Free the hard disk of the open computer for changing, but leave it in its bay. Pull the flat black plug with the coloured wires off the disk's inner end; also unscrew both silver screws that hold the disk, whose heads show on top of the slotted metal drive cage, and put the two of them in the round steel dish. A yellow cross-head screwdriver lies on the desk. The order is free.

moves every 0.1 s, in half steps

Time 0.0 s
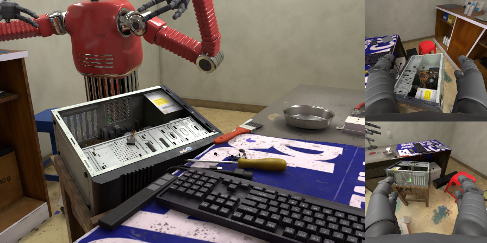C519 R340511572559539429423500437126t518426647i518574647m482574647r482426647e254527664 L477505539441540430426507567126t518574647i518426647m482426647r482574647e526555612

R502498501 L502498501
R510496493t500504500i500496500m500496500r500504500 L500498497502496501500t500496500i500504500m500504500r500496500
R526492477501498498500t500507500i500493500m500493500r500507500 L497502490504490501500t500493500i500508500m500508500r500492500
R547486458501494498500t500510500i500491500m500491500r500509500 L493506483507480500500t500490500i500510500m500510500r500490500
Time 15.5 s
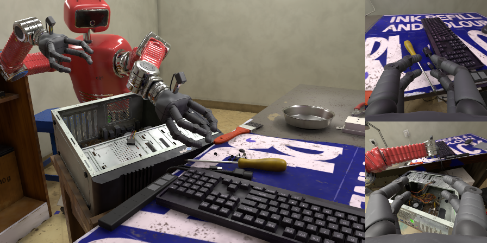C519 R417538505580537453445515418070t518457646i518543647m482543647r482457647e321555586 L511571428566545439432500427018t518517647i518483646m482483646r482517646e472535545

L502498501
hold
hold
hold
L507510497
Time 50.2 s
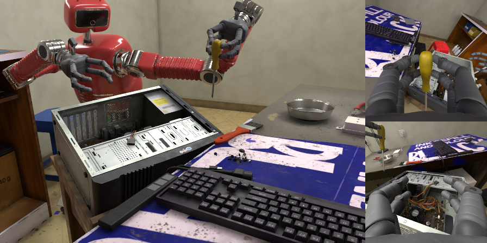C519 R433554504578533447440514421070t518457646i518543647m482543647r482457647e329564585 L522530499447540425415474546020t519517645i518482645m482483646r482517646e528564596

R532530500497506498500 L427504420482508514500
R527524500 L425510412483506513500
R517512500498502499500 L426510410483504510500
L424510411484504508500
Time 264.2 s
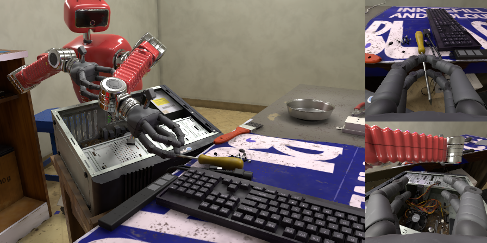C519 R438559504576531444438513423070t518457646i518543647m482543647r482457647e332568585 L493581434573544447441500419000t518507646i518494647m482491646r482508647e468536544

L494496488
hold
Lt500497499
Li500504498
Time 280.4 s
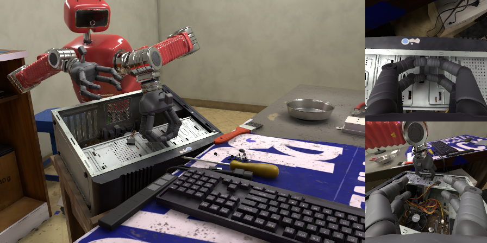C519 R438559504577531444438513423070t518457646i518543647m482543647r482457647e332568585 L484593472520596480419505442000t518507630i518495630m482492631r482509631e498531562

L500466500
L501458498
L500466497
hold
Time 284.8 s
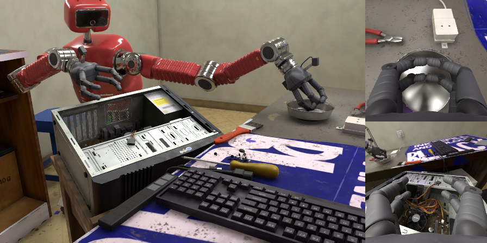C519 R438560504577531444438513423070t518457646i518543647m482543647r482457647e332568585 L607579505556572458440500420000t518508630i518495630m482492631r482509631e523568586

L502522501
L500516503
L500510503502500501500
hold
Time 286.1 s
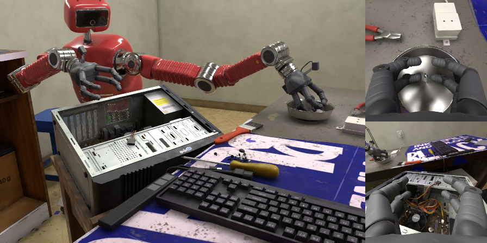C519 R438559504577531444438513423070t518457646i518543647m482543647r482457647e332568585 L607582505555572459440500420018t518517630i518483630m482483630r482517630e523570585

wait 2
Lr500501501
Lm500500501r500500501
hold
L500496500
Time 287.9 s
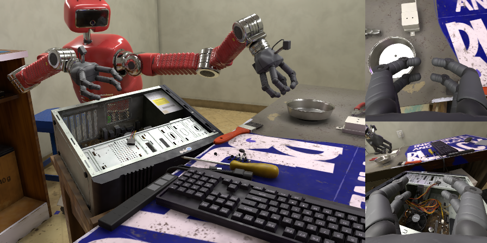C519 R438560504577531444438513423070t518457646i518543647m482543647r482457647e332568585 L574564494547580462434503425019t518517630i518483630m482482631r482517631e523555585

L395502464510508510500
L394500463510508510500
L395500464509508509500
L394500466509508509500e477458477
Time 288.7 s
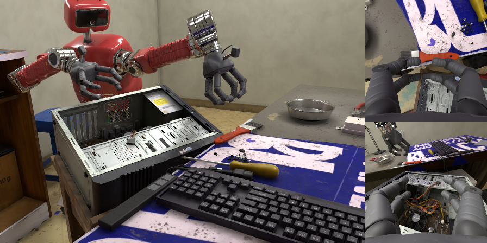C519 R438559504577531444438513423070t518457646i518543647m482543647r482457647e332567585 L530566478534589470426506433019t518517630i518483630m482482631r482517631e514535577

L395502464507508510500
L400504465509508509500
L407510468509508509500
L424520475507506507500
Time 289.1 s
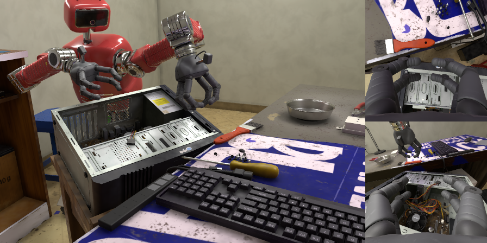C519 R438560504576531444438513423070t518457646i518543647m482543647r482457647e332568585 L510569471528593474423506437019t518517630i518483630m482482631r482517631e503528568

L436528479507506507500
L446534483505506506500
L452542485504506505500
L456546486504504505500
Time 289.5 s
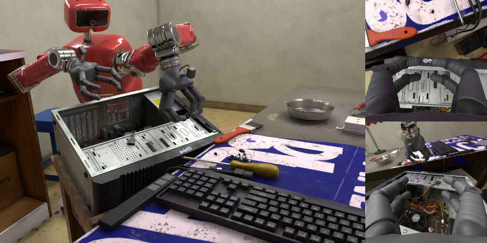C519 R438560504576531444438513423070t518457646i518543647m482543647r482457647e332568585 L499577468523594477420505440019t518517630i518483630m482482631r482517631e498528563

L454550485505504506500
L456548486507504505500
L464540489505504503500
L473530493502504504500
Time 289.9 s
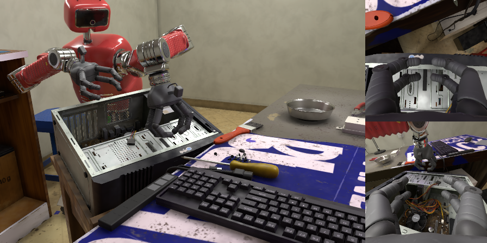C519 R438560504576531444438513423070t518457646i518543647m482543647r482457647e332568585 L490587465520596481419505442019t518517630i518483630m482482631r482517631e492530558

L487514498500502503500
hold
L500496500
hold
hold
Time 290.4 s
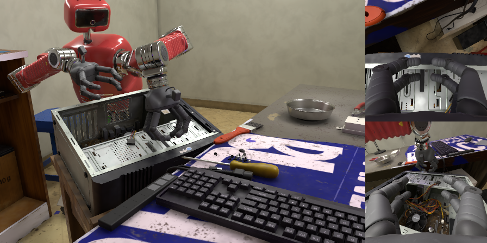C519 R438560504577531444438513423070t518457646i518543647m482543647r482457647e332568585 L489589464519596481418505443019t518517630i518483630m482482631r482517631e492531557

hold
L498512506
L497528508e512514504
L497536508e513520502
L498530503
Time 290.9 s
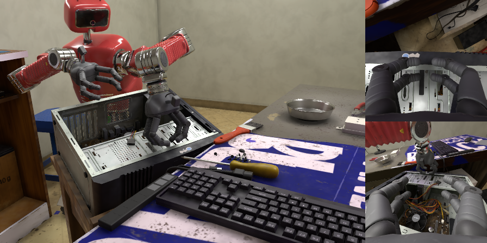C519 R438560504577531444438513423070t518457646i518543647m482543647r482457647e332568585 L488594465519596481418505443019t518517630i518483630m482482631r482517631e493533557

L500522500
L504514498
L504506498
L501500498m500501500
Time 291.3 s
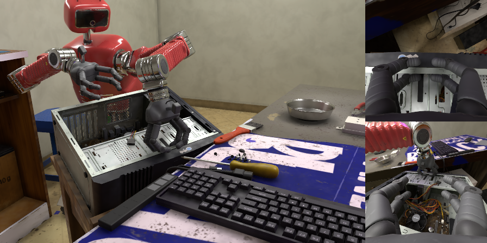C519 R438559504577531444438513423070t518457646i518543647m482543647r482457647e332568585 L489597465519596481418505443019t518517630i518483630m482482631r482517631e493535557

hold
Lr500501500
hold
hold
L502500501
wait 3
Lt500497500i500503500m500503500r500497500
Lt500495500i500504500m500505500r500495500
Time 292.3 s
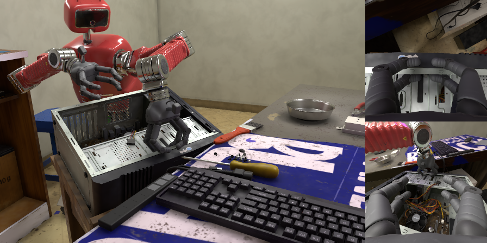C519 R438560504577531444438513423070t518457646i518543647m482543647r482457647e332568585 L489597465519596481418505443018t518516630i518483630m482484630r482517630e493535556

Li500504500
Lt500496500i500504500m500504500r500496500
Lt500497500i500504500m500504500r500496500
Lt500497501i500504501m500504501r500496501
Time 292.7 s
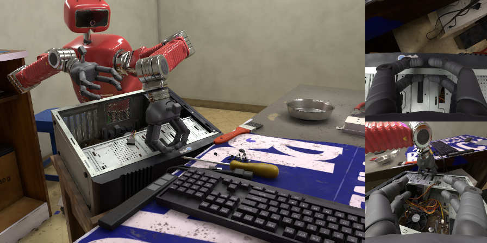C519 R438560504577531444438513423070t518457646i518543647m482543647r482457647e332568585 L489598464519596481418505443007t518511630i518488630m482489630r482511630e493535556

Lt500497500i500504500m500504501r500496501
Lt500496500i500505500m500499501r500501501
Lt500496500i500505500m500499500r500501500
Lt500501499i500500499m500502499r500498499
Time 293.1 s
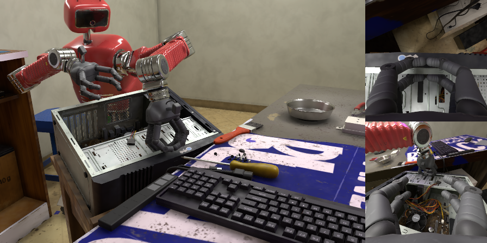C519 R438560504577531444438513423070t518457646i518543647m482543647r482457647e332568585 L489597464519596481418505443000t518507631i518493631m482490630r482510630e493535556

Lt500499498i500503497m500505498r500495498
Lt500500499i500502498m500504499r500496499
Lt500498499i500504498m500506498r500494498
Lt500499500i500501500m500504499r500497499
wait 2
L502496501i500501499
L503494500
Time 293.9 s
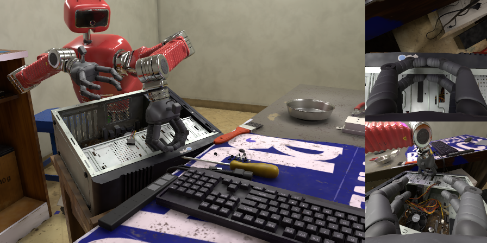C519 R438560504577531444438513423070t518457646i518543647m482543647r482457647e332568585 L489597465519596481418505443000t518507630i518494630m482491631r482509630e493535556

L501490498
L500486500
L500480500
L500476500t500499499i500502499m500504498r500496499
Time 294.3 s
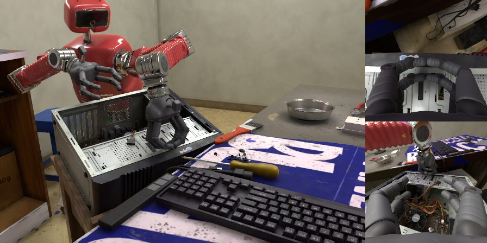C519 R438559504577531444438513423070t518457646i518543647m482543647r482457647e332568585 L489595464519596481418505443000t518507630i518494630m482492630r482508630e493534557

L498466499
L498456499
L500466500
hold
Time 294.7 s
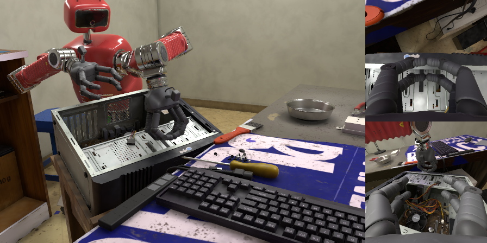C519 R438559504577531444438513423070t518457646i518543647m482543647r482457647e332568585 L489589464519596480418505443000t518507630i518494630m482492631r482508631e492532557

hold
hold
hold
L508476506497498498500
L516452512493496495500
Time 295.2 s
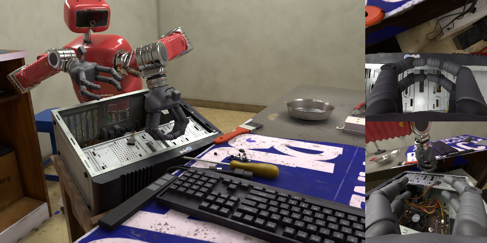C519 R438560504577531444438513423070t518457646i518543647m482543647r482457647e332568585 L489588464520596480419505442000t518507630i518494630m482492631r482508631e492531557

L528424520490494493500
L537412524490492490500
L551412529488490489500
L562428530488490489500
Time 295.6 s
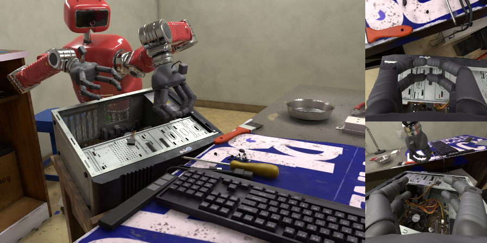C519 R438559504577531444438513423070t518457646i518543647m482543647r482457647e332568585 L497571468527593474422505438000t518507630i518494630m482492631r482508631e497525564

L581452531489492492500e550508540
L596470534490492490500e557524544
L606486534490492490500
L610492535490492490500
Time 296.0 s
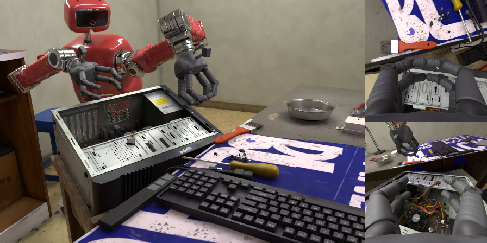C519 R438559504577531444438513423070t518457646i518543647m482543647r482457647e332568585 L515565475534589468426505433000t518507630i518494630m482492631r482508631e508529573

L612496536490492490500
L610498535490492490500
L612496536490492490500
L615496535490490490500
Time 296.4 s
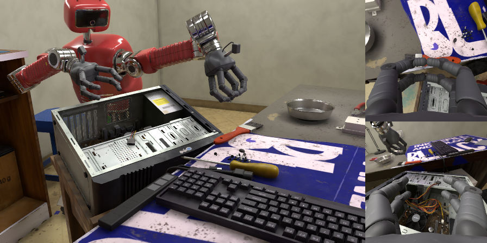C519 R438560504577531444438513423070t518457646i518543647m482543647r482457647e332568585 L539564482541584464430504429000t518507630i518494630m482492631r482508631e518539581

L612496536490490490500
L614496537488492489500
L612496536488492489500
L612494533490492490500
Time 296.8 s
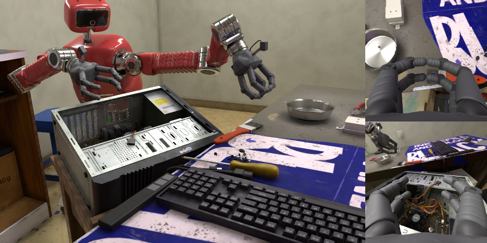C519 R438560504577531444438513423070t518457646i518543647m482543647r482457647e332568585 L562564489548578460434502425000t518507630i518494630m482492631r482508631e523555585

L610494535490490490500
L614496537490490490500
L608502535490492490500e502532501
L600502532493494490500
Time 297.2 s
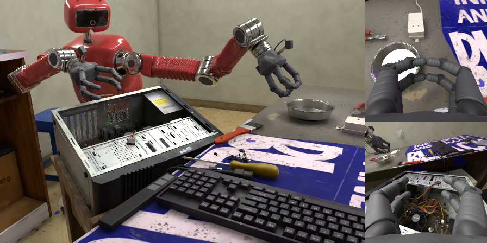C519 R438560504577531444438513423070t518457646i518543647m482543647r482457647e332568585 L584564496554572457438500421000t518507630i518494630m482492631r482508631e523563585

L585506529
L575510526498496496500
L569512524
L565516522
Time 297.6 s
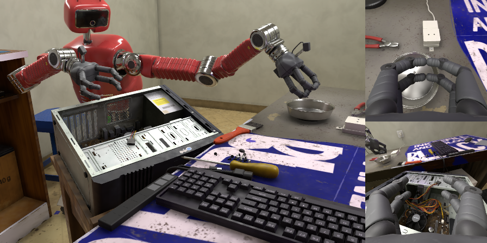C519 R438559504577531444438513423070t518457646i518543647m482543647r482457647e332568585 L600567501557570457440500420000t518507630i518494630m482492631r482508631e524563586

L556514521
L543510516498500499500
L524504507
hold
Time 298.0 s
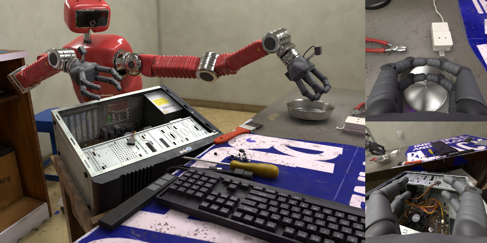C519 R438560504577531444438513423070t518457646i518543647m482543647r482457647e332568585 L609570504557570457440500420000t518507630i518494630m482492631r482508631e524559586

L502496501
hold
hold
hold
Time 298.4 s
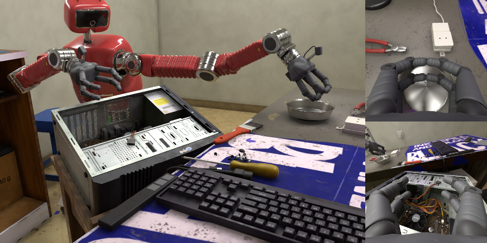C519 R438560504577531444438513423070t518457646i518543647m482543647r482457647e332568585 L609570504558569457440500420000t518507630i518494630m482492631r482508631e524559586

L503516500
L507534497498500499500
L508544496
L505538496498500499500
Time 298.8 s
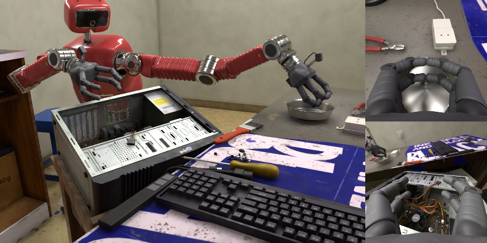C519 R438560504577531444438513423070t518457646i518543647m482543647r482457647e332568585 L610576503558569457440500420000t518507630i518494630m482492631r482508631e524563585

L503528500
L502522501
L502512501
hold
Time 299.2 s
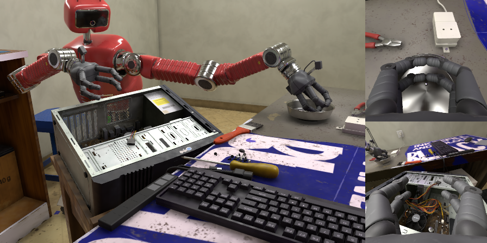C519 R438560504577531444438513423070t518457646i518543647m482543647r482457647e332568585 L610581503558568456440500420000t518507630i518494630m482492631r482508631e523568585

hold
hold
Li500501500m500502499r500498498
Lt500503500i500497500m500498499r500502499
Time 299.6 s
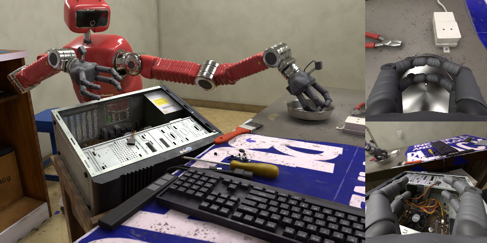C519 R438560504577531444438513423070t518457646i518543647m482543647r482457647e332568585 L610581503558568456440500420000t518507630i518494630m482492631r482508631e523568585

Lt500508501i500492501m500493500r500506499
Lt500509501i500490501m500491500r500508500
hold
hold
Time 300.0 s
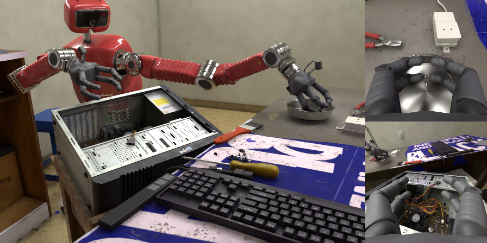C519 R438560504577531444438513423070t518457646i518543647m482543647r482457647e332568585 L610581503558568456440500420016t518516631i518485631m482485630r482515630e523567585

hold
hold
hold
hold
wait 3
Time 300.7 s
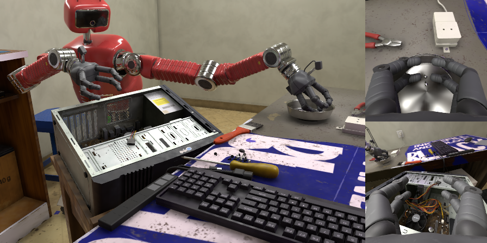C519 R438560504577531444438513423070t518457646i518543647m482543647r482457647e332568585 L610581503558568456440500420018t518517631i518483631m482483630r482516631e523567585

hold
R497486505 L498476503
R491474509 L498454503
R487466511 L495428507498500499500
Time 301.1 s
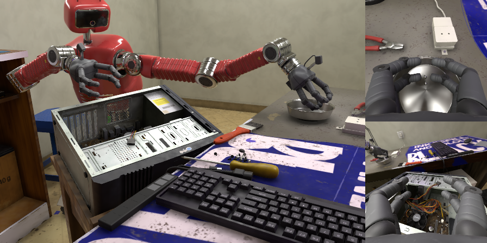C519 R437556505577531444438513423070t518457646i518543647m482543647r482457647e332567585 L610575503559568456440500420018t518517631i518483631m482483630r482516631e524565585

R489468509 L493420507
R490468510e488476499 L482420512498500499500
R490466510e487476501 L472426522500500497500
R490466510e490480500 L461442531
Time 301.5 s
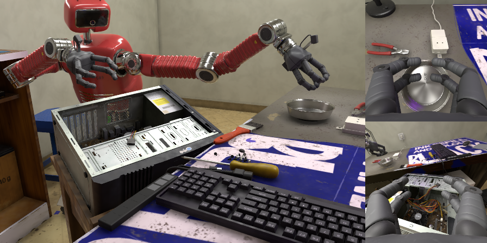C519 R435550506576531444438513423070t518457646i518543647m482543647r482457647e329563585 L606559506559567456440500420018t518517631i518483631m482483630r482516631e524560586

R490470510e494486498 L453450538498500496500
R487466511 L447454543
R489468509 L450458543497498498500
R490468507 L457464536
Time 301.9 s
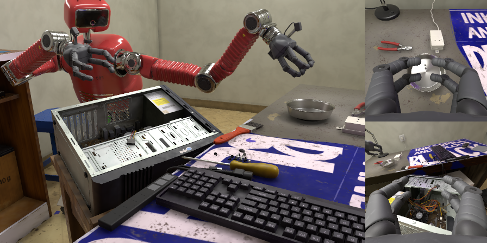C519 R432544508577531444438513423070t518457646i518543647m482543647r482457647e327560585 L595550514561565454440500420018t518517631i518483631m482483630r482516631e523570585

R491472509 L469474527500500497500e501518508
R497482508 L485486514e503506507
L495494507500500500500e503502507
hold
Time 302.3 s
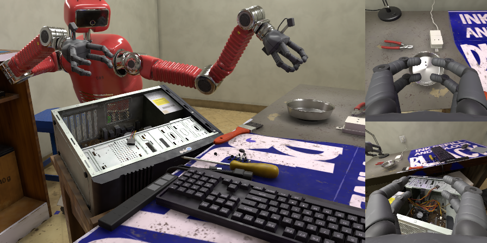C519 R432542509576531444438513423070t518457646i518543647m482543647r482457647e326558585 L592548516562564454440500420018t518517631i518483631m482483630r482516631e523572586

hold
hold
hold
hold
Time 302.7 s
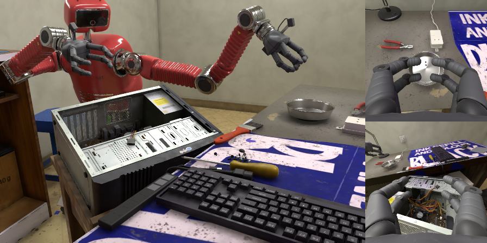C519 R432542509577531444438513423070t518457646i518543647m482543647r482457647e326558585 L592548516562564454440500420018t518517631i518483631m482483630r482516631e523572587

hold
hold
hold
hold
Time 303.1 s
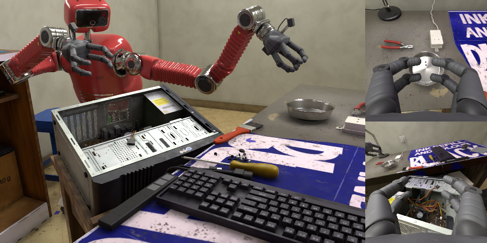C519 R432542509577531444438513423070t518457646i518543647m482543647r482457647e326558585 L592548516561564454440500420018t518517631i518483631m482483630r482516631e523572587

done
